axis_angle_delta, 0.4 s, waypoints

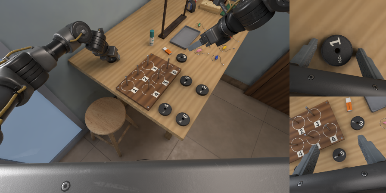R 597 -226 215, 43 36 -83, 64 -77 0, 78. L 734 172 18, 49 -9 -87, -18 -98 0, 78. Camera 118 -2 605, 51 -1 -86, -2 -100 0

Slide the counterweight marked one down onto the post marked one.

right position: 0.0 0.0 0.0
left position: 0.0 0.0 0.0; gripper: 4.8
